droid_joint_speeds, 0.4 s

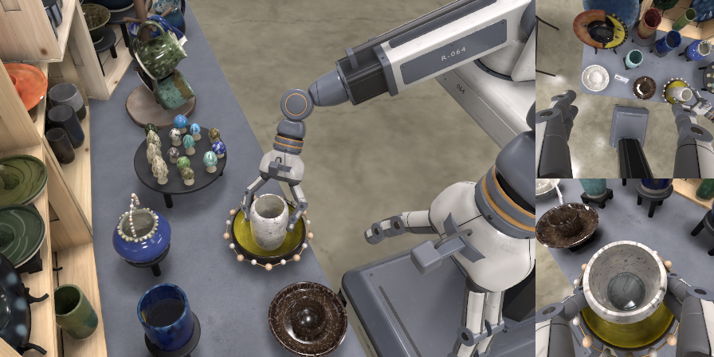R joints 11 66 53 46 -53 5, 582 -125 84, 43 51 -75, 77 -64 1, 70, tips 0 -44 145, 12 44 146, -12 44 146. L joints 13 117 115 7 -105 86, 573 256 463, 24 -7 -97, 9 -99 10, 126, tips 0 75 145, 12 -74 147, -12 -74 147. Torso joints 686. Camera 792 404 904, -23 -60 -77, -94 35 1

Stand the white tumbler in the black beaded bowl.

[0.00, -0.01, 0.003, 0.01, 0.01, -0.01, 0.56, 0.000, 0.000, 0.000, 0.000, 0.000, 0.000, 0.000, 0.000, 0.000, 0.00, 0.00, 0.000, 0.00, 0.00, 0.00, 0.00, 0.000, 0.000, 0.000, 0.000, 0.000, 0.000, 0.000, 0.000, 0.000, 0.000]
